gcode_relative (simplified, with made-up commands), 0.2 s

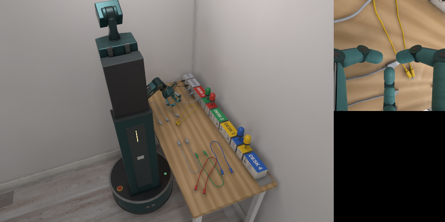R 81 -370 75, -39 -48 -78, -92 28 28, 24, tips 0 -20 136, 18 10 136, -17 10 136. Base. Camera -1259 140 1287, 71 -23 -67, -34 -94 -4

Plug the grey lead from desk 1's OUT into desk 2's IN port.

G91 G1 X-5.5 Y31.0 Z-3.1 A1.7 B-1.3 C-9.9 S23.6
